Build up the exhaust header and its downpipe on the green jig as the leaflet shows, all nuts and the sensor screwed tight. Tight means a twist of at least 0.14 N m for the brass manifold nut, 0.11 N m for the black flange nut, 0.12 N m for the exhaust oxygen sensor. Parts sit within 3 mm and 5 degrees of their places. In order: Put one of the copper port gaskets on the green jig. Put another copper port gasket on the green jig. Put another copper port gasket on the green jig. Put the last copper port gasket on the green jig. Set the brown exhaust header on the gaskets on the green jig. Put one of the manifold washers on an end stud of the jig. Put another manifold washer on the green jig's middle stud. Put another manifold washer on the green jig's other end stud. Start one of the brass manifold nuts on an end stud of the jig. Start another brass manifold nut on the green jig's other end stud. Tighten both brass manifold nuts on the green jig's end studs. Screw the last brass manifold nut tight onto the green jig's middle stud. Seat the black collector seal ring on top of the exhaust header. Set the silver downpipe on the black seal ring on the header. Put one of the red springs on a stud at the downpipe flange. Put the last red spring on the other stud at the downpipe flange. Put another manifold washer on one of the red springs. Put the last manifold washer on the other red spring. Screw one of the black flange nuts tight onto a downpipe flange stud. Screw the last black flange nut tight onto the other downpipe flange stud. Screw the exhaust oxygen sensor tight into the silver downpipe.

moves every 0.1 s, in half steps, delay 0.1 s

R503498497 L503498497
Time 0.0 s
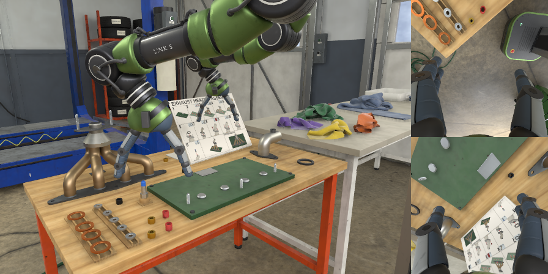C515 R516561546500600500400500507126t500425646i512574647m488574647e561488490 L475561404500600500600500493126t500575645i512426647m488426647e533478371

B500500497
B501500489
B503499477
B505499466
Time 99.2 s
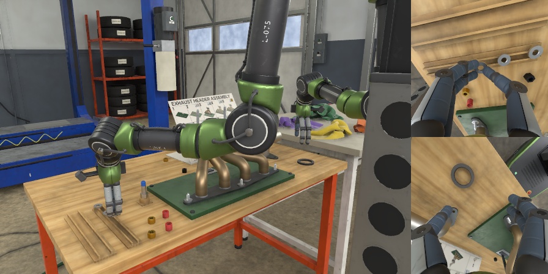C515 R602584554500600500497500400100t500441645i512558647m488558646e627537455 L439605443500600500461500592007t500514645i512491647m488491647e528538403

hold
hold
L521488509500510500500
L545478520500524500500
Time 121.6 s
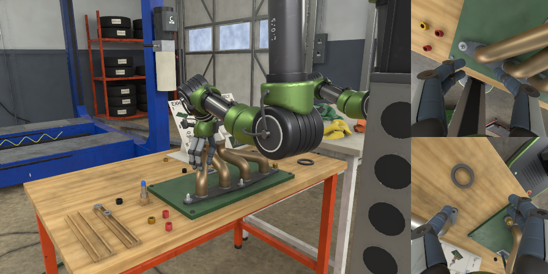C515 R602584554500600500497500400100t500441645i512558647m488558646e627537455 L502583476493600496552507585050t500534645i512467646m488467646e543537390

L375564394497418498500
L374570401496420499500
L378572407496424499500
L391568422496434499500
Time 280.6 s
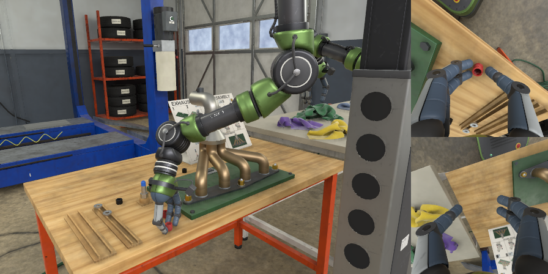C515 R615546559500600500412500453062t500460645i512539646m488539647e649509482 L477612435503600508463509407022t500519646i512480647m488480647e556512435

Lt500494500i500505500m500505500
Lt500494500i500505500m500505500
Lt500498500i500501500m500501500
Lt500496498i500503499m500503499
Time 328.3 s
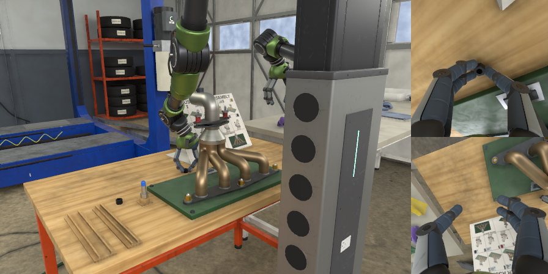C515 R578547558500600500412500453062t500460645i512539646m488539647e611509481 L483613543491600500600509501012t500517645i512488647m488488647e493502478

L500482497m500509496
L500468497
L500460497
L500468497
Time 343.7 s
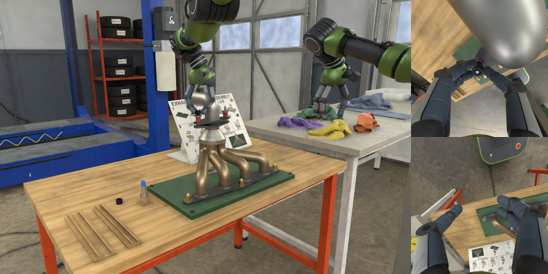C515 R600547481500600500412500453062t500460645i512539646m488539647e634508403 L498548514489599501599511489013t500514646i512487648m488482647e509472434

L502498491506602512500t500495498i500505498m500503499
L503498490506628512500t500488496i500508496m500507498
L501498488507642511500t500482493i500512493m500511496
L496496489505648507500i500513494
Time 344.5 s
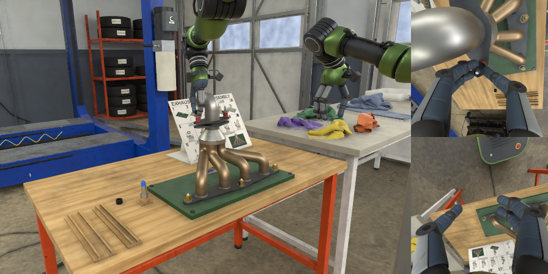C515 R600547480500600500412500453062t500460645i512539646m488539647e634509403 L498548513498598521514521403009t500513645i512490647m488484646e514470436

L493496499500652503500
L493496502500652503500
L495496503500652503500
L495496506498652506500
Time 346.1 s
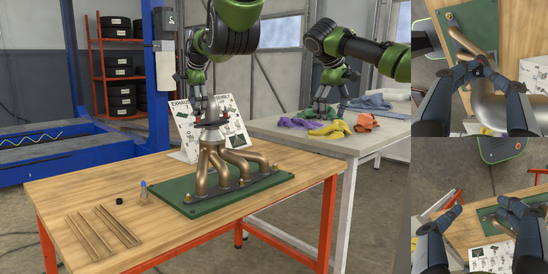C515 R600547480500600500412500453062t500460645i512539646m488539647e634508403 L496548515503599490458511590009t500513645i512490647m488484646e519490419

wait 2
L504496501501500498500t500488495i500510495m500508497
Lt500496499i500503499m500503499
Lt500501500i500499500m500499500
L506496499501500498500t500502500i500498500m500498500
Lt500503500i500497500m500497500
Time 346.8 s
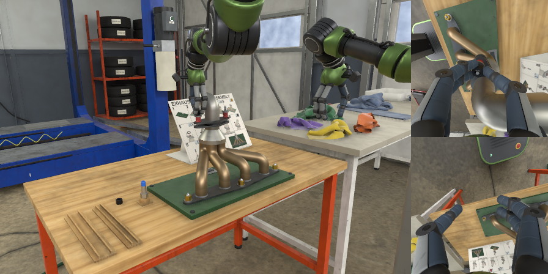C515 R600547480500600500412500453062t500460645i512539646m488539647e634508403 L496548515503599490462510592011t500514645i512489648m488483646e518490419

Lt500504500i500496500m500496500
Lt500506500i500491499m500496500
L501496498501494498500t500504500i500491498m500499500
L500490497500466500500i500494498m500501500
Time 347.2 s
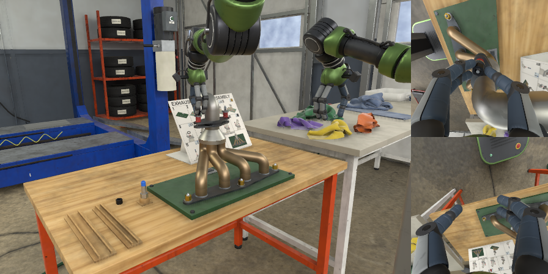C515 R600547480500600500412500453062t500460645i512539646m488539647e634508403 L497548515504599490462510592020t500519645i512484648m488479646e519490419

L498486496500432500500i500499500
L497486495500394500500
L497490495500368500500
L497494495500354500500i500501500
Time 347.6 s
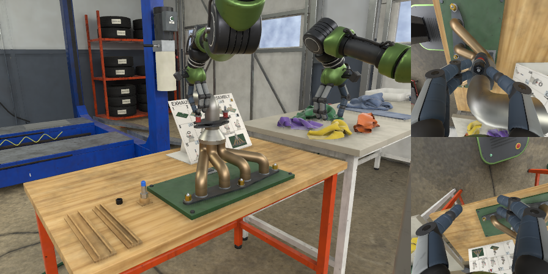C515 R600547481500600500412500453062t500460645i512539646m488539647e634509403 L497546515507599491438511578025t500521646i512479647m488480646e519489420

L497496495500346497500i500501500
L495496493499344492500
L495496493500342484500
L495496491502342484500
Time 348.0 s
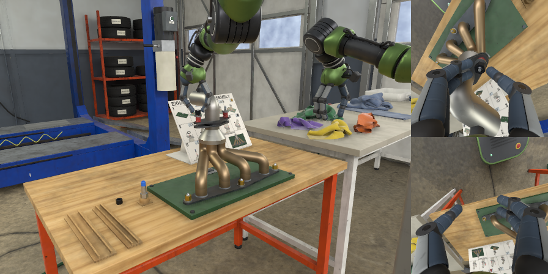C515 R600547481500600500412500453062t500460645i512539646m488539647e634509403 L497546514513599499402513511024t500521646i512480647m488480646e520483427

L497496490503342490500
L501496488502342494500
L505496491500344497500m500499501
L505496491498344499500
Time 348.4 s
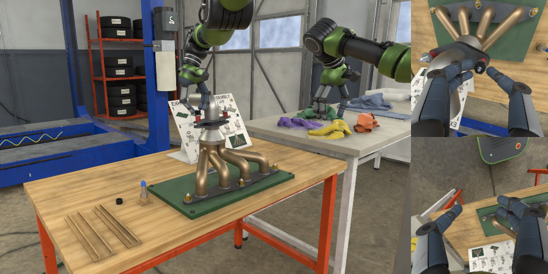C515 R600547480500600500412500453062t500460645i512539646m488539647e634508403 L497546514515598514427521435024t500521646i512480647m488481646e517475433

L506496492498344499500
L505498494497342500500
L507498495497342498500
L505498497495342496500
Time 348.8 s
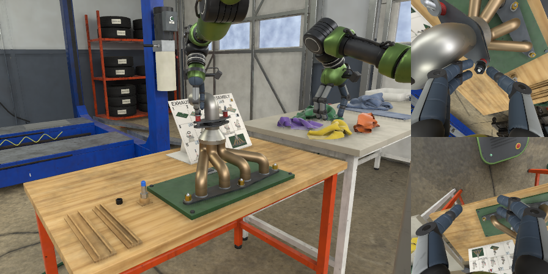C515 R600547481500600500412500453062t500460645i512539646m488539647e634508403 L497546514500598522500522402024t500521646i512481647m488480647e515471436

L505498497494342495500
L504500498492342491500
L503504500491346485500
L501508498492356484500
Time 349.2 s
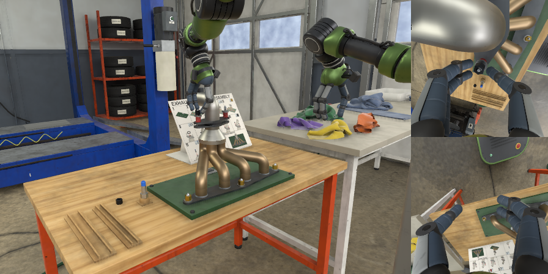C515 R600547481500600500412500453062t500460645i512539646m488539647e634508403 L498546514486598513573519434024t500521646i512480647m488480647e512470436

L500512500497374485500
L500508497499412489500
hold
L501500496501480498500
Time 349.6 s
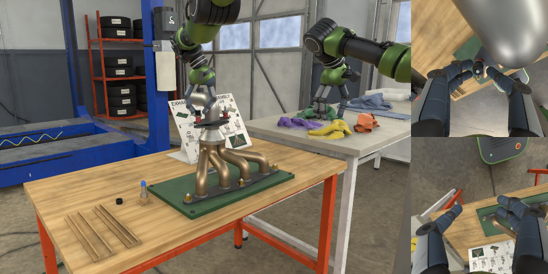C515 R600547481500600500412500453062t500460645i512539646m488539647e634508403 L498548514489599500599511497024t500521646i512480647m488480647e510474433

hold
hold
hold
L498500499t500496500i500504500m500505500
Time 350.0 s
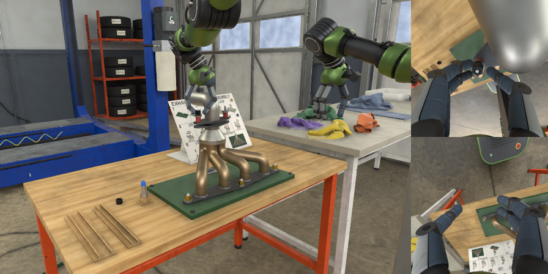C515 R600547480500600500412500453062t500460645i512539646m488539647e634508403 L498548514490599499599510506024t500521646i512480647m488480647e510476431

L498500499501500498500t500495500i500505500m500506500
L498498499t500495500i500505500m500506500
Lt500495500i500502500m500506500
L501498498500498500500t500495500i500500499m500506500
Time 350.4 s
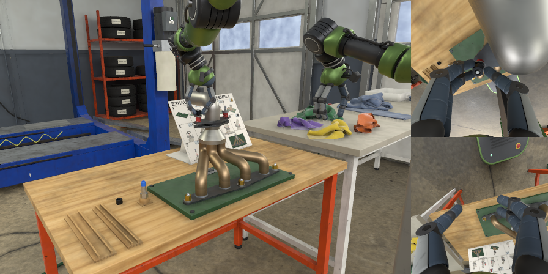C515 R600547481500600500412500453062t500460645i512539646m488539647e634508403 L498548514490600500599510506015t500516646i512484647m488485647e509475431

L501498498t500499500i500499500m500507499
Lm500508499
L500498497500506500500m500509499
L500498497500534503500t500498499i500501499m500504498
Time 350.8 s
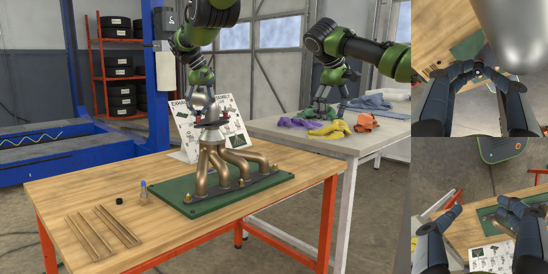C515 R600547480500600500412500453062t500460645i512539646m488539647e634508403 L498548514490600499599510507013t500515646i512483647m488488648e509475432

L501498496501568506500t500492497i500506498m500508496
L502498494504604511500t500486494i500510496m500511494
L502496494506632515500t500482492i500512496m500515493
L501496493507648513500
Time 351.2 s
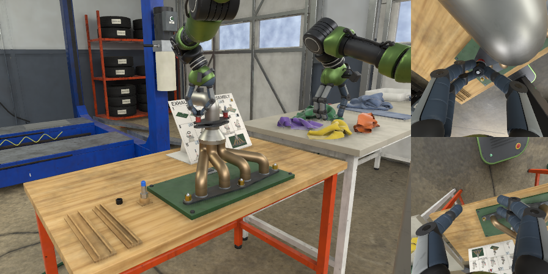C515 R600547480500600500412500453062t500460645i512539646m488539647e634508403 L498548514487599504595513472009t500514645i512486646m488490647e510471435

L498494493505656509500t500484493i500509497
L497494495503658505500
L497494495503658502500
L495494496502658501500
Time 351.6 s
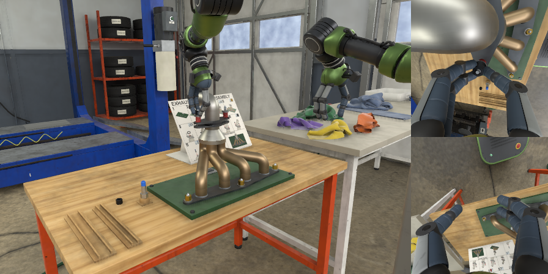C515 R600547480500600500412500453062t500460645i512539646m488539647e634509403 L497548514491598518545520413008t500514645i512487646m488490647e512467438

L494494498500660500500
L494494501499660502500
L496494502500660503500
L496494502500660503500
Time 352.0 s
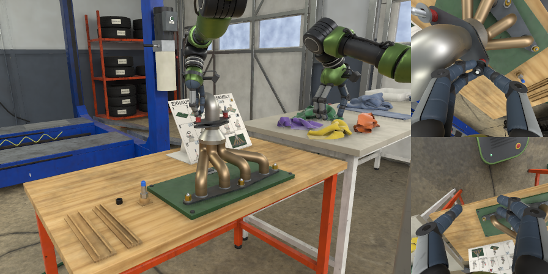C515 R600547480500600500412500453062t500460645i512539646m488539647e634509403 L497548514508598519465520408008t500514645i512486646m488490647e514469437

L498494503499660504500
L499496504496660512500
L501496506495660519500
L503496505500658520500
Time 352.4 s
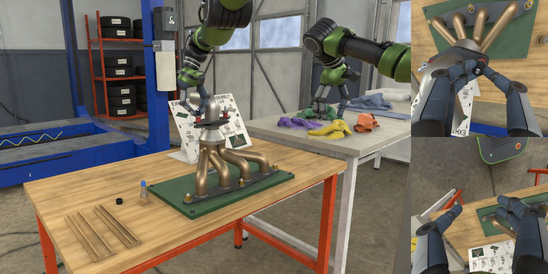C515 R600547481500600500412500453062t500460645i512539646m488539647e634508403 L496549514518598508413520455008t500514645i512486646m488490647e517475433

L505496504502658517500
L505496504504658511500
L503496502505658507500
L503496502505646504500
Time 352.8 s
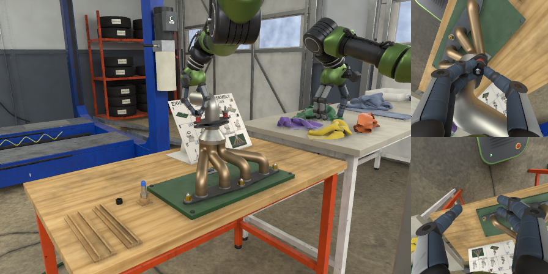C515 R600547480500600500412500453062t500460645i512539646m488539647e634508403 L497549515511599495407512536008t500514645i512487646m488490647e520484426

L503496502504628501500
L502496501504588501500
L502496501504550501500
Lt500489496i500506498m500510496
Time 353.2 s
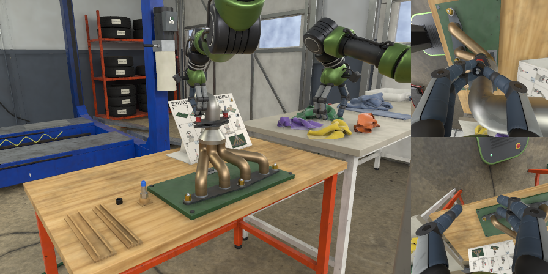C515 R600547480500600500412500453062t500460645i512539646m488539647e634508403 L497549515504599490456511589008t500514645i512486646m488490647e519490420

hold
Lt500488496i500508497m500511495
Lt500487495i500510496m500513494
Lt500490496i500508497m500511496
L498496499500500500500t500497499i500503499m500504499
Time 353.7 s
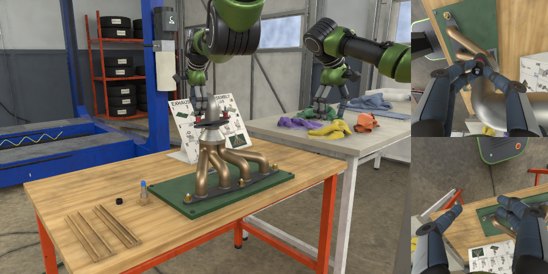C515 R600547480500600500412500453062t500460645i512539646m488539647e634509403 L497548515504600491461510592009t500513645i512485646m488489648e519490419

Lt500501500i500499500m500499500
Lt500503500i500498500m500498500
Lt500504500i500497500m500497500
L500498497t500505500i500496500m500497499
L501496496500494500500t500504500i500495500m500491499
L499490494500468500500t500503500i500495500m500492498
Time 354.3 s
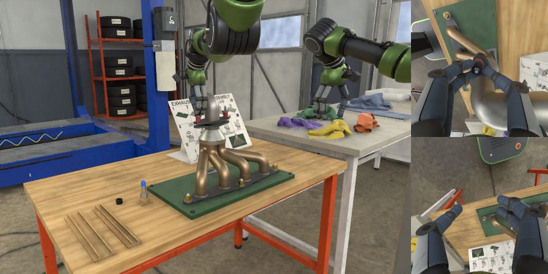C515 R600547481500600500412500453062t500460645i512539646m488539647e634509403 L497548516504600491461510592017t500517645i512481647m488485648e518490419

L499486494500434500500t500502500i500497500m500493498
L498486493500398500500i500502500m500499499
L497490495500372500500m500501500
L497494495498356499500m500502501
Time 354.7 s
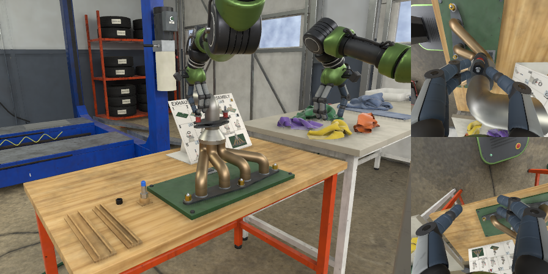C515 R600547480500600500412500453062t500460645i512539646m488539647e634508403 L497547515506599492439510578026t500520645i512477647m488478646e519489420

L497496495498350499500
L495496493499346492500
L495496493500346484500
L495496491502346484500
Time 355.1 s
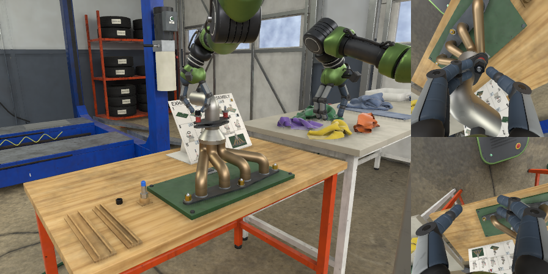C515 R600547481500600500412500453062t500460645i512539646m488539647e634509403 L497546515513599499402513513024t500521645i512480647m488480647e520482428

L497496490503346490500
L500496490502346494500
L505496491500346497500
L506496492498348499500
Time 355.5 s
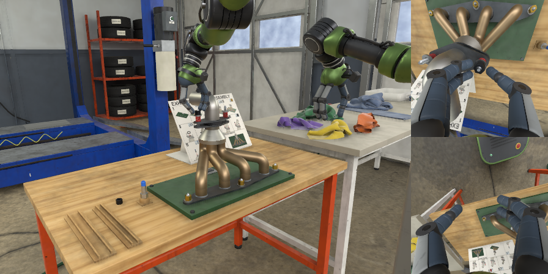C515 R600547480500600500412500453062t500460645i512539646m488539647e634508403 L497546514515598513424520438023t500521645i512480647m488481646e517475433

L506496492498348499500
L507496495498348499500
L507498495498346499500
L505498497497346498500
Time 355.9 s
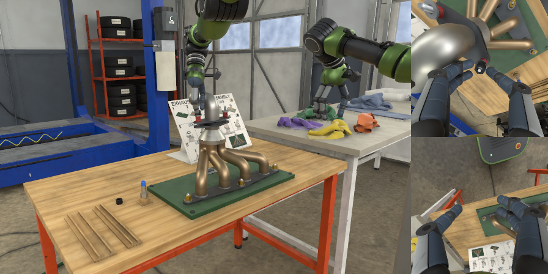C515 R600547481500600500412500453062t500460645i512539646m488539647e634508403 L497546514501598521493521402023t500521645i512481646m488480647e515470436

L505498497495346496500
L504502498492346491500
L504506498491348488500
L501508498491360485500
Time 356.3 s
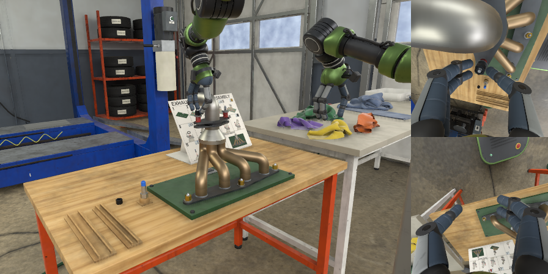C515 R600547481500600500412500453062t500460645i512539646m488539647e634508403 L498546514487598514567519428023t500521645i512480647m488480647e512469437

L501510498494378485500
L500508497497414488500
L500504497
hold
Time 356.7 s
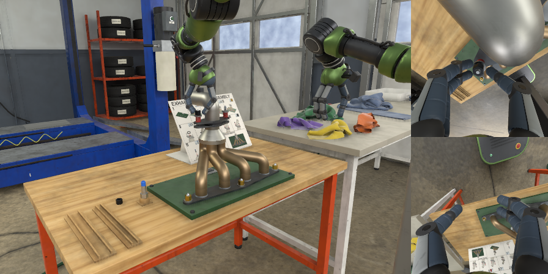C515 R600547481500600500412500453062t500460645i512539646m488539647e634508403 L498548514489599501598511487023t500521645i512480647m488480647e509471435

hold
hold
hold
hold
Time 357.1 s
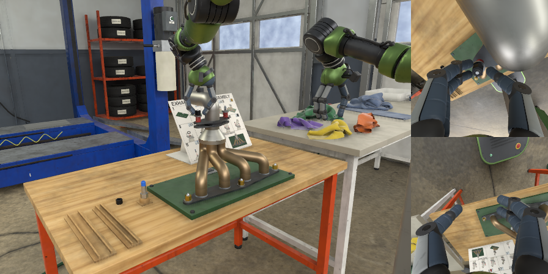C515 R600547481500600500412500453062t500460645i512539646m488539647e634508403 L498548514490600501599510495023t500521645i512480647m488480647e509472433

hold
hold
L499496494
hold
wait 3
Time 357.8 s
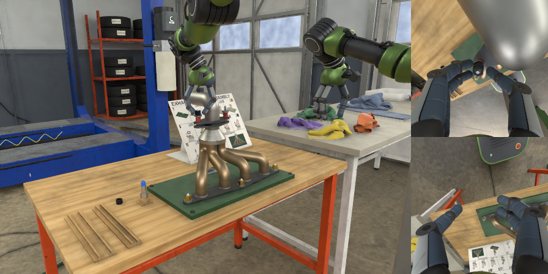C515 R600547481500600500412500453062t500460645i512539646m488539647e634508403 L498548514490600501599510495023t500521645i512480647m488480647e509473433

Lt500496500i500505500m500505500
L501500496500502500500
Lt500496500i500505500m500505500
Lt500496500i500505500m500505500
Lt500496500i500500499m500505500
Lt500495500i500499500m500506500
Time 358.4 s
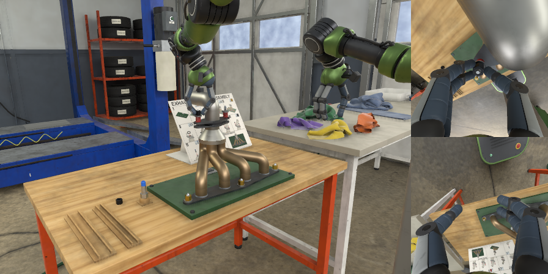C515 R600547481500600500412500453062t500460645i512539646m488539647e634508403 L498548514490600501599510494013t500515646i512485647m488486647e509473433

Lt500501500m500506500
L502498497500504500500m500507499
L501498496502532504500m500508499
L501496496503564510500t500494498i500504498m500505497
L502496494506602512500t500488496i500509497m500509496
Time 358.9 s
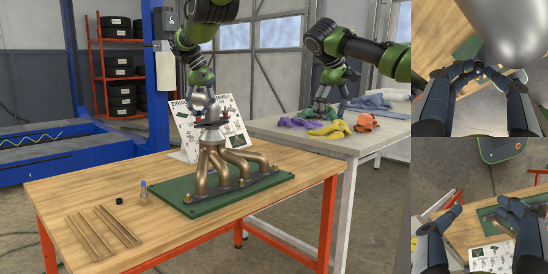C515 R600547480500600500412500453062t500460645i512539646m488539647e634508403 L498548514490599501599510491013t500516646i512483647m488489648e509472434

L503496492507628513500t500482493i500513496m500512494
L501496493507644511500i500512496m500513494
L498494493507650508500t500484493i500511496m500514494
L497494495503654505500m500514493
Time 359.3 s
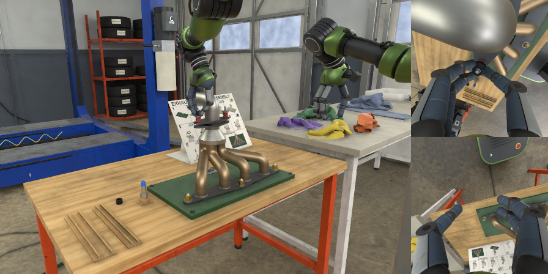C515 R600547480500600500412500453062t500460645i512539646m488539647e634508403 L498549513487598512577518438009t500514645i512486646m488491647e511469436

L497494495502654504500
L497494498500654503500
L497494498499654502500
L497494500499656502500
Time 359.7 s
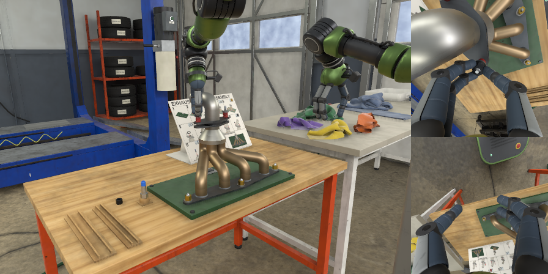C515 R600547480500600500412500453062t500460645i512539646m488539647e634509403 L497549513499598521508521403008t500514645i512486646m488491647e514469437

L497494500499656502500
L499494502499656502500
L499496502498654506500
L502496504496654512500
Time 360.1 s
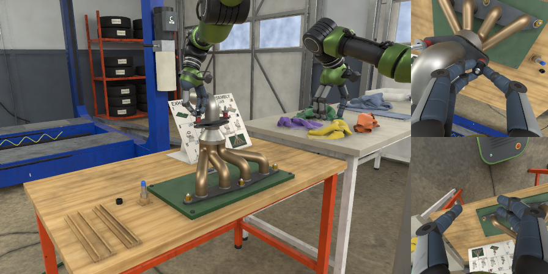C515 R600547481500600500412500453062t500460645i512539646m488539647e634508403 L496549514516598513428521434008t500514645i512486646m488491647e516472435

L503496502497656520500
L506496502500656520500
L504496501502656517500
L504498501503654510500m500512495
